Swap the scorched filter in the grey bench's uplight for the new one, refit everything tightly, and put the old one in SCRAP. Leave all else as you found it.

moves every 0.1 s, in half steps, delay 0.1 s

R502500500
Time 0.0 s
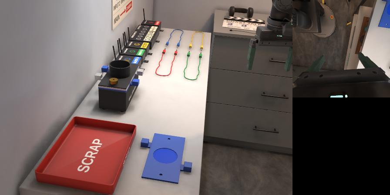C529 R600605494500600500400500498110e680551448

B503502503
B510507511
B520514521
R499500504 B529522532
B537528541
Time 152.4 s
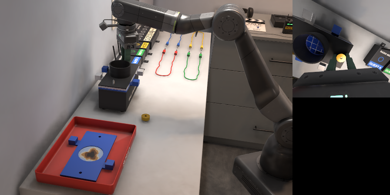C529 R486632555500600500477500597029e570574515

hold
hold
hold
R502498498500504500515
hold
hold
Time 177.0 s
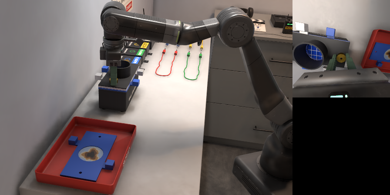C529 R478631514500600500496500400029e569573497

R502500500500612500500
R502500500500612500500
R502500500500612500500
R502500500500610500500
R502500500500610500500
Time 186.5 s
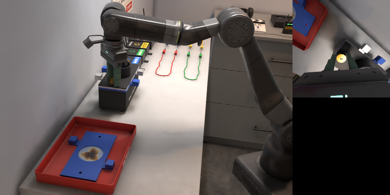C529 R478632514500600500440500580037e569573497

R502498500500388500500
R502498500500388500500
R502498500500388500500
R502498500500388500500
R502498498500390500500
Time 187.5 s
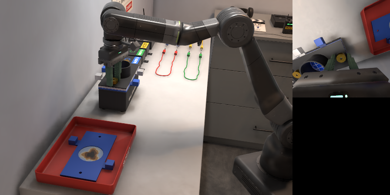C529 R477631514500600500460500408037e569573497

R502498500500388500500
R502498500500388500500
R502500500500388500500
R502500500500390500500
R502498500500390500500
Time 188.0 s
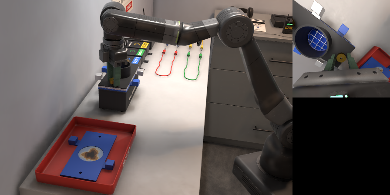C529 R477632514500600500560500420037e569573497

R502498500500388500500
R502498498500388500500
R502498498500390500500
R502498500500390500500
R502498500500396502500
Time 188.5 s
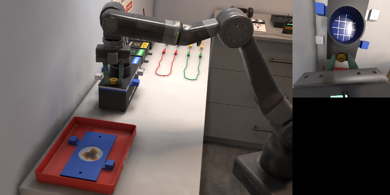C529 R477631513501600500599499511037e569573497

R502500500500434502500
hold
hold
R502498500500500500500
hold
hold
R502498500500500500463
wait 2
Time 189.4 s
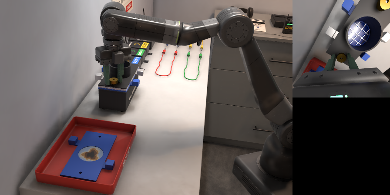C529 R477631514500600500587500549037e569573497

hold
hold
hold
R502498498500508500500
R502500498500548500500
R502500500500588500500
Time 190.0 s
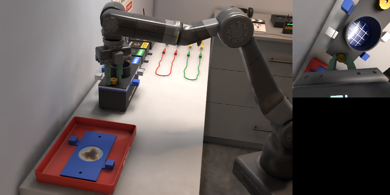C529 R477631514500600500589500547029e569573497

R502500500500606500500
R502500500500610500500
R502500500500612500500
R502500500500612500500
R502500500500612500500
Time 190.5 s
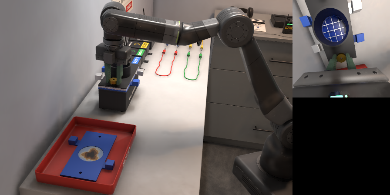C529 R478631514500600500590500456029e569573497

R502500500500612500500
R502500500500610500500
R502500500500610500500
R502500500500612500500
R502500500500612500500
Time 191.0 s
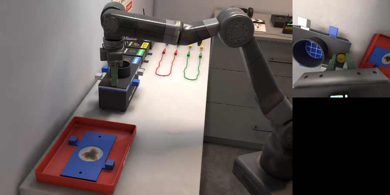C529 R478632514500600500507500400029e569573497

R502500500500612500500
R502500500500612500500
R502500500500610500500
R502500500500610500500
R502500500500612500500
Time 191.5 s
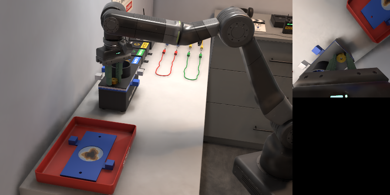C529 R478632514500600500417500444029e569573497

R502500500500612500500
R504500501500612500500
R504500501500612500500
R504500501500610500500
R504500501500610500500
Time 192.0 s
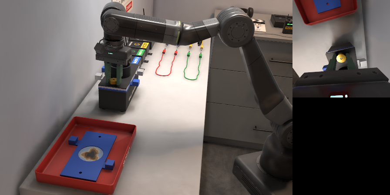C529 R477632514500600500410500544029e569572497

R504500501500612500500
R502500498500606500500
R500500498500568500500
hold
hold
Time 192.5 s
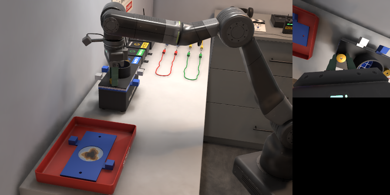C529 R478632514500600500478500597029e569573497

hold
R502500500500504500516
hold
hold
hold
hold
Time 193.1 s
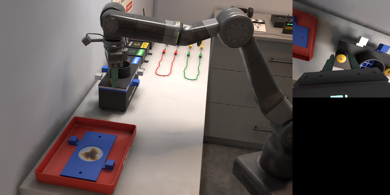C529 R477632514500600500480500598044e569573497

hold
R502492498
R502480498
R508466500
R519454498500498500500
R541448492500496500500
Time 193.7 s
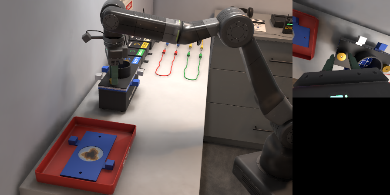C529 R478628513500600500481500598044e569572497

R564450487500492500500
R583458485500490500500
R589468484500490500500
R592478483500492500500
R594484481500492500500
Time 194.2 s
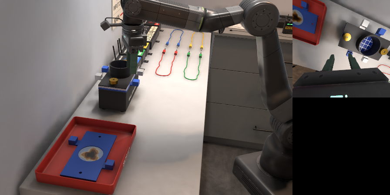C529 R495617510500600500474500596044e587562496

R590486482500490500500
R579488486500490500500
R559494490
R541496492498498498500
R523498497498498498500
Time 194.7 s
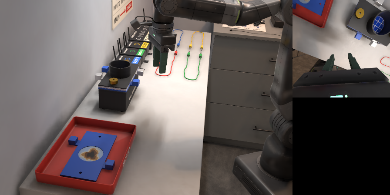C529 R517614506499600501467499594044e609554495

hold
hold
hold
hold
hold
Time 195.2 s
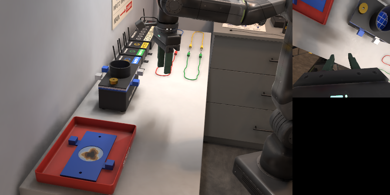C529 R519614505500600500466500594044e611553495

hold
hold
hold
hold
hold
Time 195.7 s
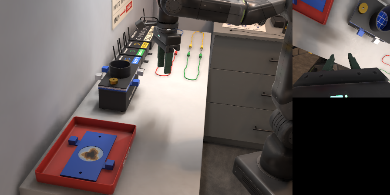C529 R519614505500600500466500594044e611553495

hold
hold
hold
hold
hold
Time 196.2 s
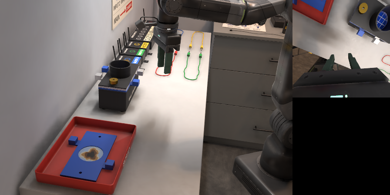C529 R519614505500600500466500594044e611553495

done
